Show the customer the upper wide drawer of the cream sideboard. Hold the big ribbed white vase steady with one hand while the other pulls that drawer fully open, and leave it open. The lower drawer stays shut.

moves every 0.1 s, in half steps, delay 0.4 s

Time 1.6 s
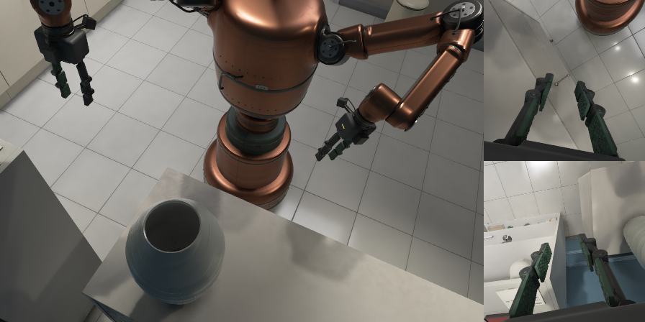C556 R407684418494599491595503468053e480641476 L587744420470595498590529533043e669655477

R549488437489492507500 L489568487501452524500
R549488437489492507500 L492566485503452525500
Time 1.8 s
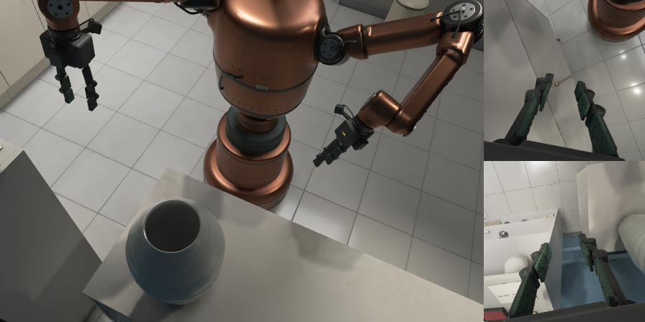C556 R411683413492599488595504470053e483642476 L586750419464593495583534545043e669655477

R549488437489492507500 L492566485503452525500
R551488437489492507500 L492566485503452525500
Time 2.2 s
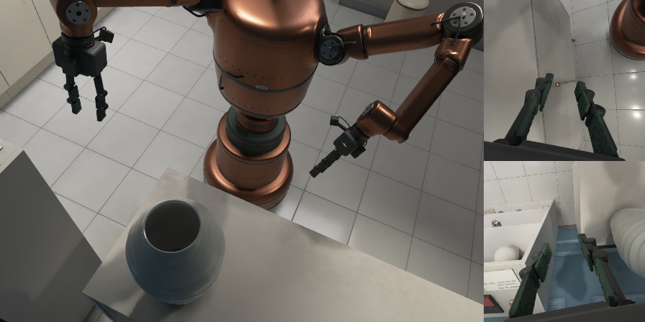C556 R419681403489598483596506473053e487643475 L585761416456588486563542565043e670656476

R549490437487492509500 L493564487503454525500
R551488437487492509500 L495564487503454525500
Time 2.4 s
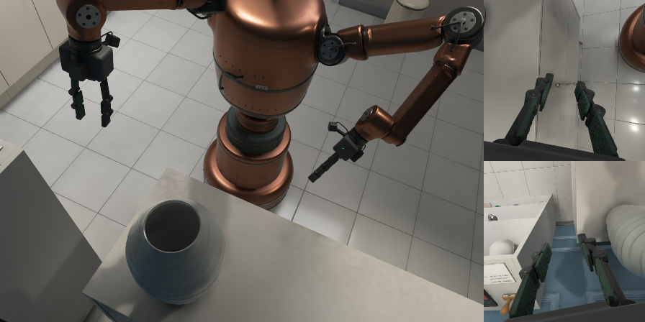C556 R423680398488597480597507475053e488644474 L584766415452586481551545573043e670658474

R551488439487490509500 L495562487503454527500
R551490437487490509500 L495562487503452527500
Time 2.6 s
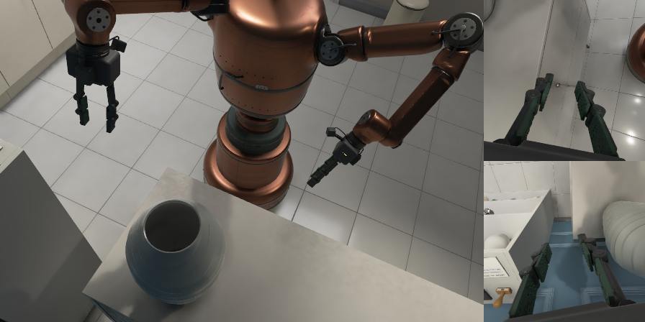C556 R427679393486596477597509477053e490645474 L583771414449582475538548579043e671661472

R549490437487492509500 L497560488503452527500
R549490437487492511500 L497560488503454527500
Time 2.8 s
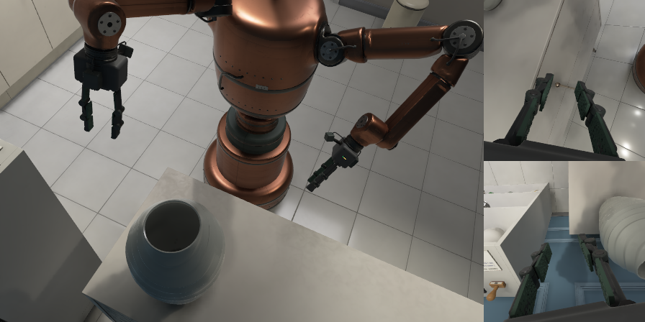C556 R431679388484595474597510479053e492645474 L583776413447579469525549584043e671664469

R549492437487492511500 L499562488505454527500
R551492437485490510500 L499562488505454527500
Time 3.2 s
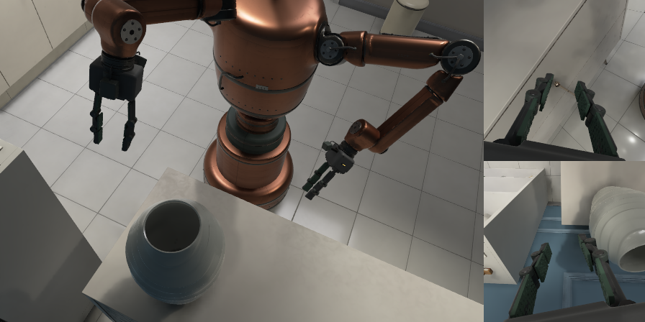C556 R439677378481592467598514483053e494647473 L582786411446572457496549587043e674674464

R551492437485492512500 L499558488505454527500e492584461
R549494437485492512500 L499558488505454527500e490586463
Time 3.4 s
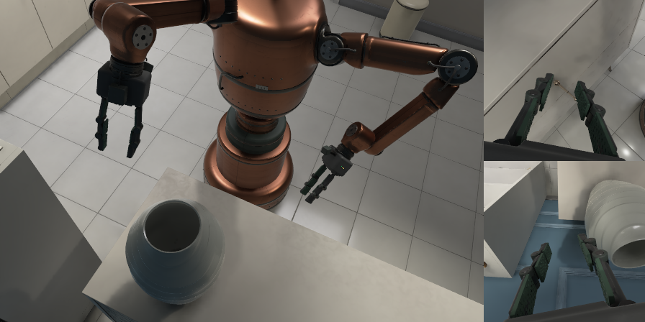C556 R443677373479591463597516484053e496649472 L582791409446569451481547586043e674680460

R551496437485490512500e513514495 L501558488505454527500
R551496437485490512500 L501556488505454527500
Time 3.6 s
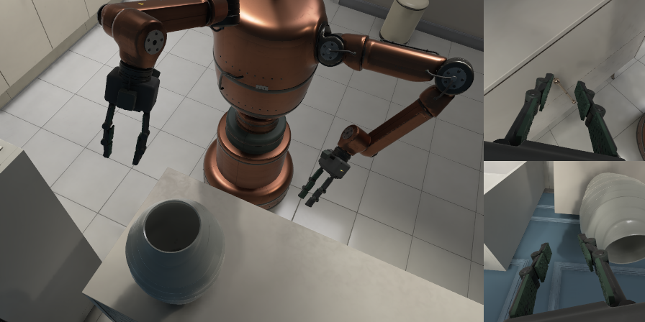C556 R447676369478588459597518486053e497650471 L581796408448565445468544584043e674686457

R551496437483490512500 L501556488507454527500
R547494443485492512500 L503554490507456529500
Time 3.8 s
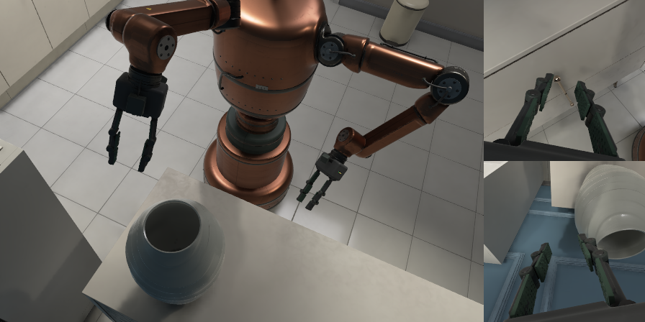C556 R451675364475586455597521487053e498652471 L582800407450563440454540580043e673693454

R542496448487492511500 L503554490507456529500
R531498461489494509500 L503548492505462525500
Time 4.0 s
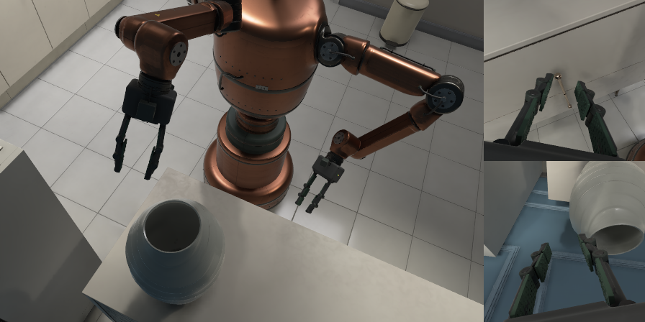C556 R455675359474583451596524489053e499653470 L582805406453560435442535574043e672700451

R521500472 L501536494506470519500
R514500483 L500522496503482510500
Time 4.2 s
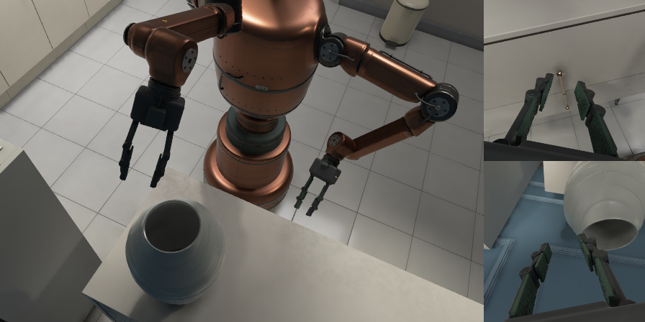C556 R459675354472580447596527490053e499654470 L582809405457558430431529566043e671707449

R507498493496498502500 L500510498501490506500
L500504500
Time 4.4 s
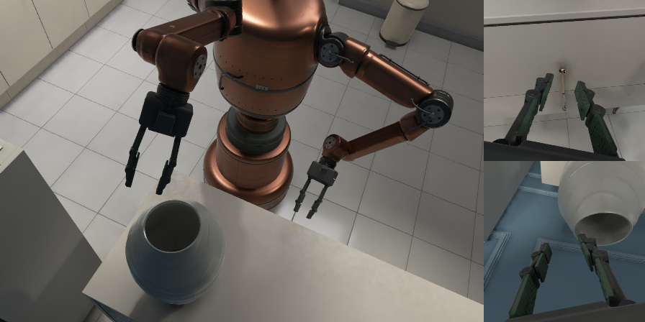C556 R462675350471577444595530491053e499656469 L582813404461556427422522558043e670713448

hold
hold
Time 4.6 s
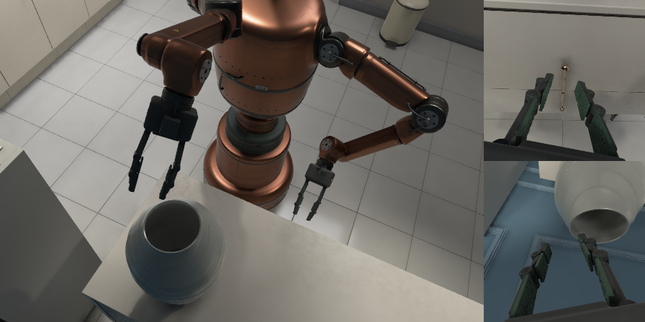C556 R464675348470576442595531491053e499657468 L582816404464555424416517552043e669719448

hold
hold
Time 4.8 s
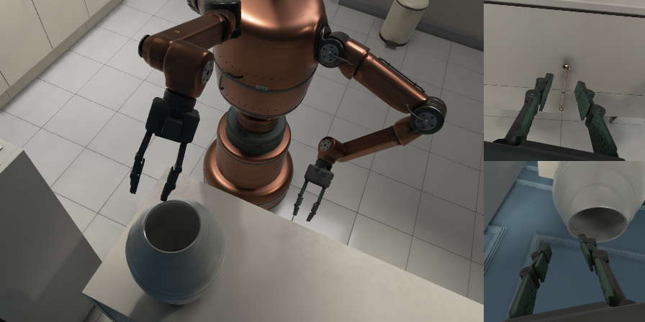C556 R464675347470575441595531491053e499657468 L582817404465555424415515550043e668721448

hold
hold
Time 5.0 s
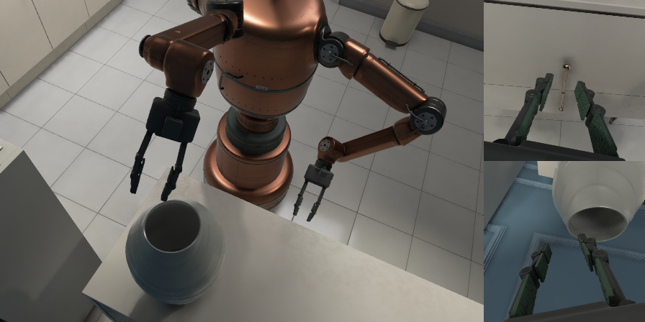C556 R465675347470575441595531492053e500657468 L582817404465554424414515550043e668721448

hold
R498498502
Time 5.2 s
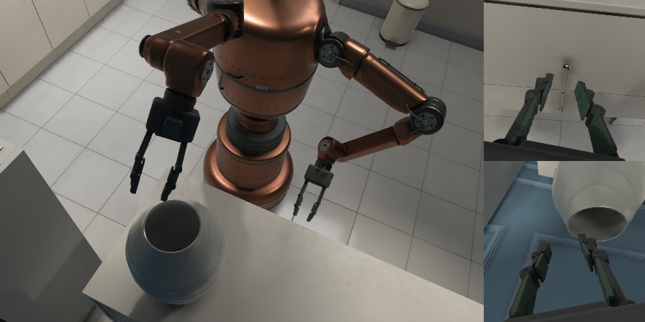C556 R464675347470575441595531492053e500657468 L582817404465554424414515550043e668721448

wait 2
R492532481 L484508480
R484566462 L469518458
R476600447 L457526435
R472612442 L456528427e464530466
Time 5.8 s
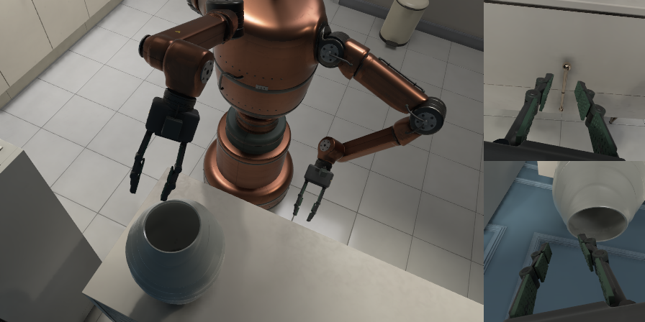C556 R464675347470575441595531492053e500657468 L582817404465554424414515550043e668721448

R479594455 L465522434
R485568470 L476516447
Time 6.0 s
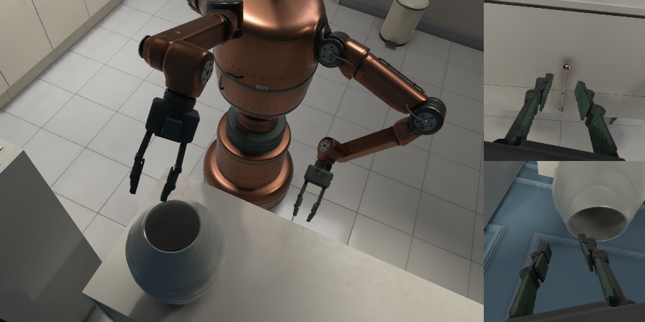C556 R464676346470575441595531491053e500657468 L582818403465554424414515550043e668722448

R492540483 L484510468
hold
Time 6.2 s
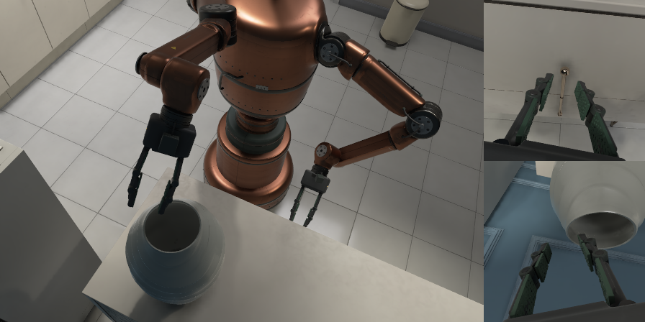C556 R462684341470575441595531491053e496661466 L578820397465554424414515550043e666725446

hold
R500500502500500500460 L498500500500500500460
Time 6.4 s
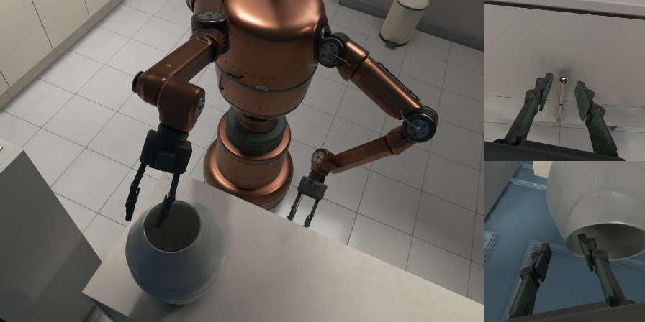C556 R460692338470575441595531491053e491666463 L575822392465554424415515550043e663727443

R498498502500500500460 L500500500500500500460
R498498502500500500460 L500500500500500500460
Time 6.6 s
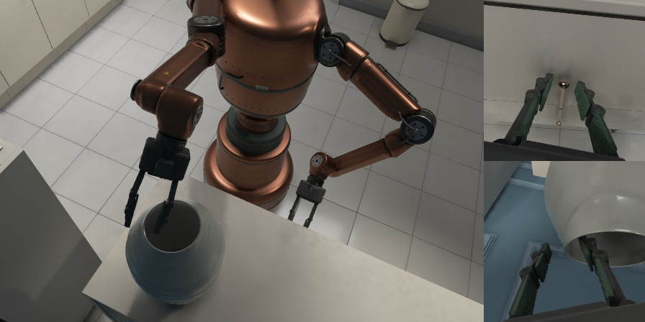C556 R460695336470575441595531491053e488668462 L574823389465554424414515550043e662728442

R500498500500500500460 L500500500500500500464
R500498502500500500460
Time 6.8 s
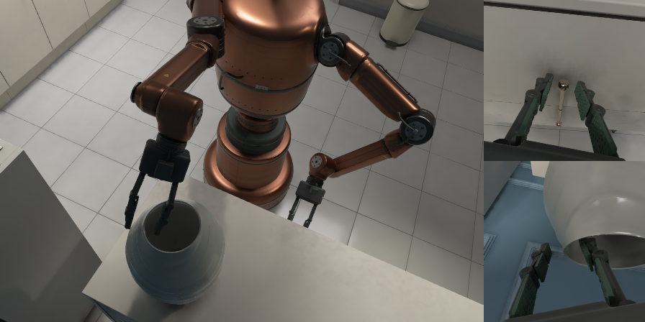C556 R460696336470575441595531492053e488669462 L574823389465554424414515550043e661728441

hold
R498500502
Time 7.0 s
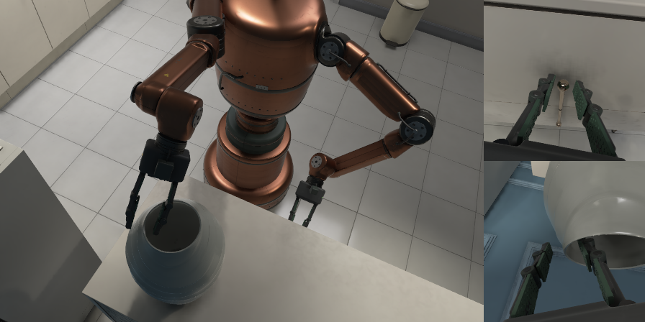C556 R460696336470575441595531492045e488669462 L574823389465554424414515550032e661728441

hold
hold
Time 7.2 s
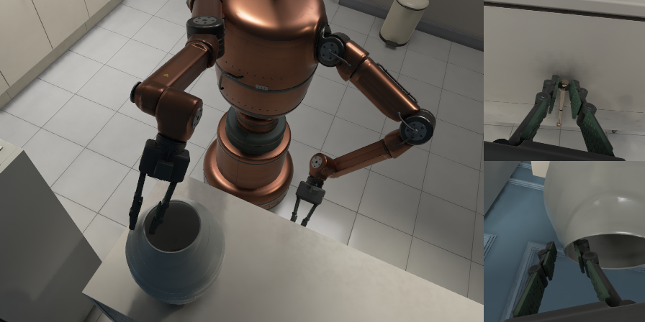C556 R460696336470575441595531492028e488669462 L574823388465554424414515549021e661728441

hold
R498498502
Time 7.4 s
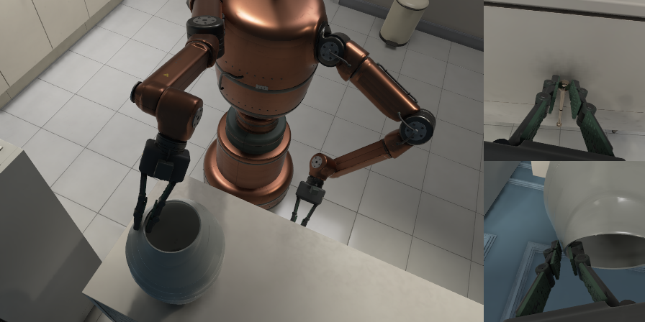C556 R460696336470575441595531492011e488669462 L574823388465554424414515549021e661728441

hold
hold
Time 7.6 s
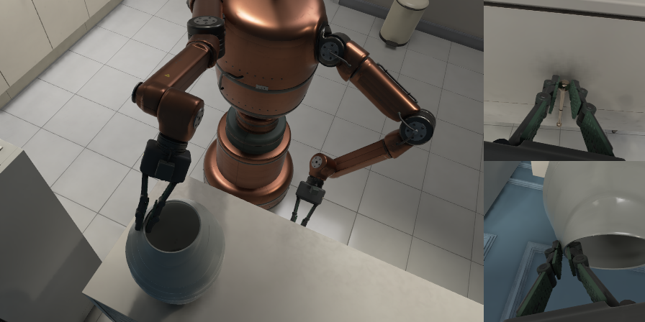C556 R460696336469575441594532491010e488669462 L574823388465554424414515549021e661728441

L504498515
L511498527
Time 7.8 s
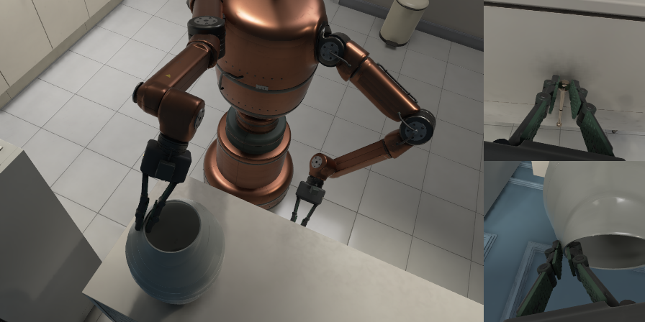C556 R460696336469575441594532491010e488669462 L574823388465554423414515549021e661728441

L520498551
L533498578
R498498504 L546500608
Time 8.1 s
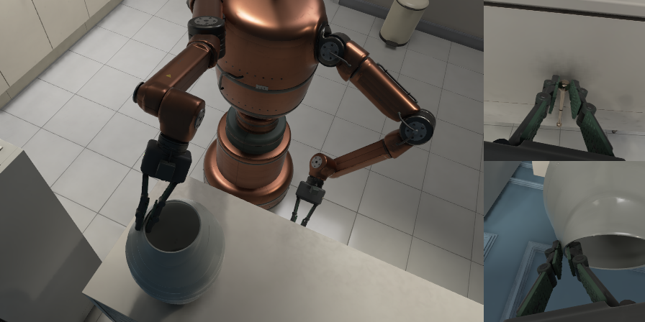C556 R460696336469575441594532491010e488669462 L574823388465554423414515549021e661728441

L554500629
L563500640
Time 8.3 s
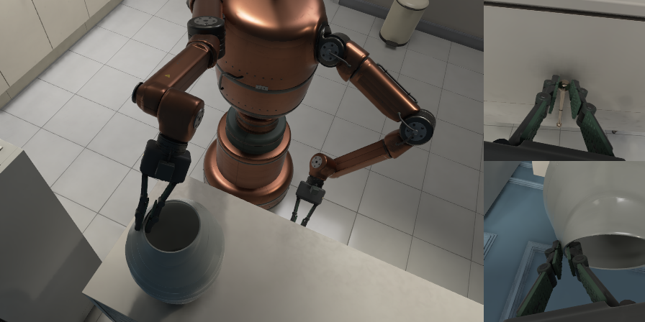C556 R460696336469575441594532492010e488669462 L574823389465554423414515549021e661728442

L562500642e537486545
L559500636e531490542
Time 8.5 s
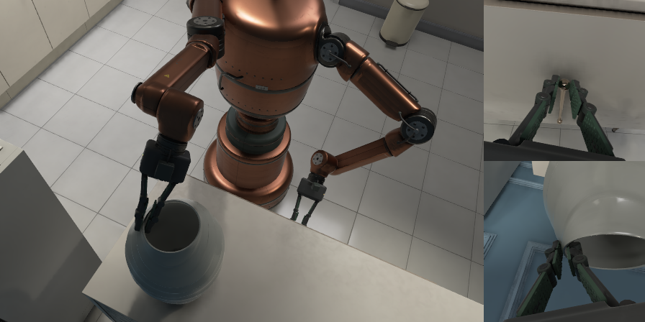C556 R460696336469575441594532492010e488669462 L576823394465553423414515549022e663728443

R500498502 L558500629e528494539
L557502631
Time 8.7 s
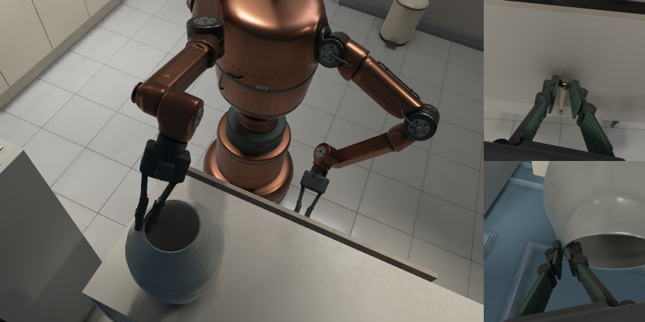C556 R460696336470575441594532492010e488669462 L581823403465553423414515549022e665728446

L559502634
L559502634
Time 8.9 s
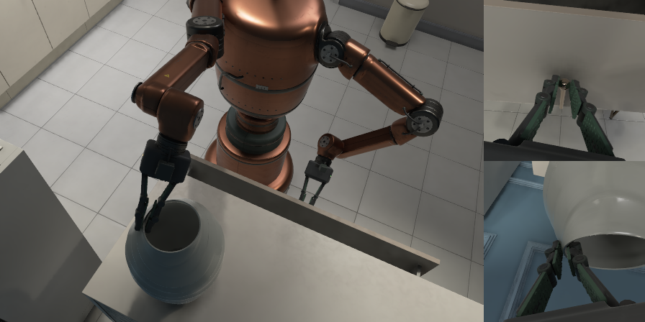C556 R460696336469575441594532492010e487669462 L586823415465554423414515549021e669727451

L559502634
L559502634e521510545
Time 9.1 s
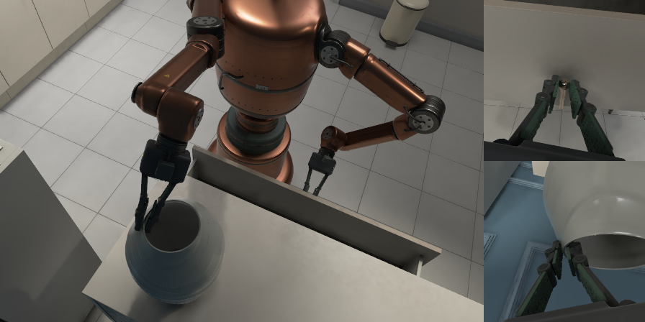C556 R460696336469575441594532492010e488669462 L590823424465554423414515549021e671726454

L557502631
L554502623
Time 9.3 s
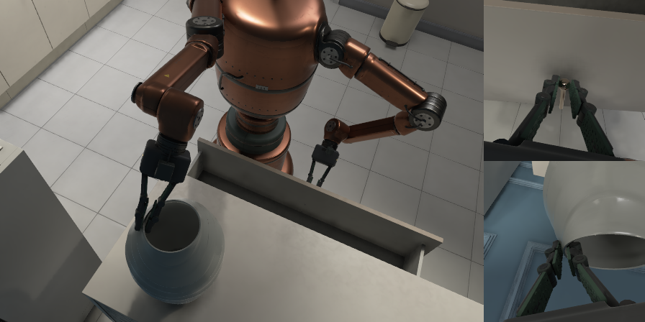C556 R460696336470575441594532492010e487669462 L595823434465553423414515549021e673727457

R498498502 L548502610
L538502591
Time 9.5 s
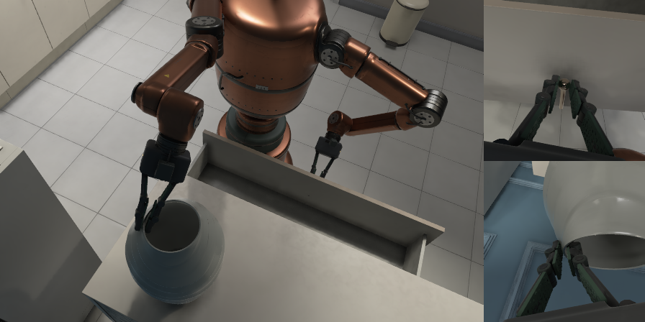C556 R460696336470575441594532492010e487669462 L599823444465553423414515549021e675727461

L530502572
L522502553
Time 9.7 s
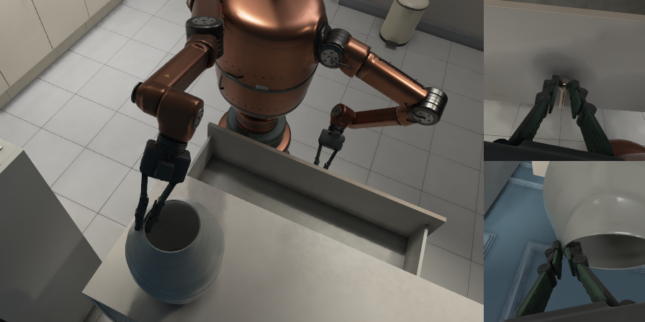C556 R460696336470575441594532492010e487669462 L604823454465553423414515549021e677728465

L516502540
L509502525
